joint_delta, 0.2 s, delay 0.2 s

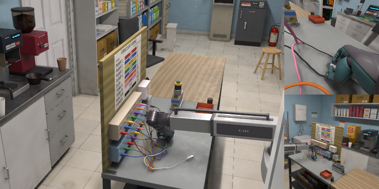R joints 6 83 194 -38 -100 154, 675 -205 8, 26 -36 -90, -88 -48 -6, 1, tips 18 33 102, 18 62 103, 6 35 85, -9 31 77, -18 32 69. Torso joints 628. Base. Camera 354 1509 1028, 24 -89 -40, -96 -27 2

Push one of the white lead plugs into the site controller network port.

R500491501501507506506t500496502i500503502m500501502r501500501l500501501 B500500500
